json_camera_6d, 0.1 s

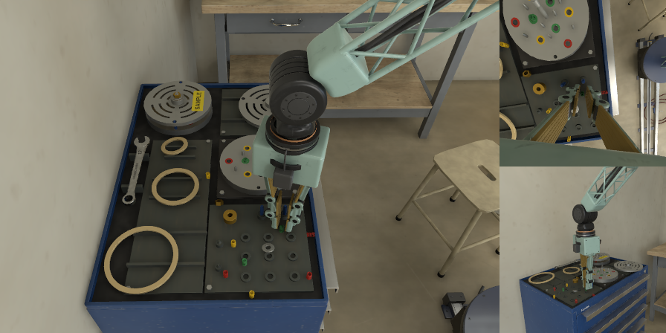R 71 109 882, 0 67 74, 96 21 -19, 17. Camera 763, 0 -67 -74
{"arm": {"position": [0.071, 0.109, 0.882], "rotation": [0.282, -0.713, 0.642, 0.959, 0.210, -0.188], "gripper": 0.017}}

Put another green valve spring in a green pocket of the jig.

{"arm": {"position": [0.070, 0.110, 0.882], "rotation": [0.283, -0.712, 0.643, 0.959, 0.212, -0.187], "gripper": 0.000}}
